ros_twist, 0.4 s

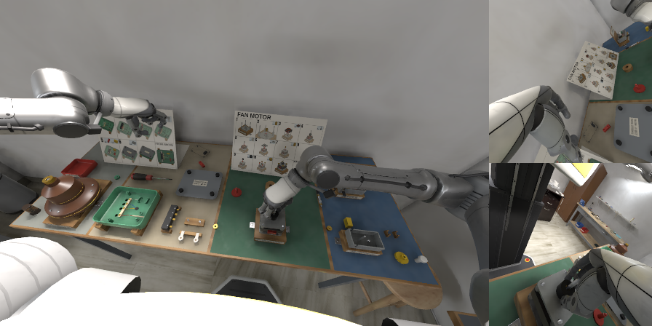R 391 -60 137, -2 3 -100, -51 86 4, 23, tips 16 33 134, 26 73 135, 6 70 134, -11 46 60. L 547 383 329, 26 8 -96, -71 69 -14, 21, tips 16 -25 122, 17 -77 124, 7 -47 80, -11 -44 71. Base. Head 7 49. Camera 132 12 682, 65 8 -75, 13 -99 0

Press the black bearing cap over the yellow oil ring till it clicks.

right_twist: {linear: {x: 0.000, y: 0.000, z: 0.006}, angular: {x: 0.00, y: 0.00, z: 0.00}}
right_gripper: {position: 0.008}
right_thumb: {thumb_x: 0.000, thumb_y: 0.000, thumb_z: 0.000}
right_index: {index_x: 0.000, index_y: 0.000, index_z: 0.000}
right_middle: {middle_x: 0.000, middle_y: 0.000, middle_z: 0.000}
right_ring: {ring_x: 0.000, ring_y: 0.000, ring_z: 0.000}
left_twist: {linear: {x: 0.000, y: 0.000, z: 0.000}, angular: {x: 0.00, y: 0.00, z: 0.00}}
left_gripper: {position: 0.021}
left_thumb: {thumb_x: 0.000, thumb_y: 0.000, thumb_z: 0.000}
left_index: {index_x: 0.000, index_y: 0.000, index_z: 0.000}
left_middle: {middle_x: 0.000, middle_y: 0.000, middle_z: 0.000}
left_ring: {ring_x: 0.000, ring_y: 0.000, ring_z: 0.000}
cmd_vel: {linear: {x: 0.000, y: 0.000}, angular: {z: 0.000}}
head: {pan: 0.00, tilt: 0.00}
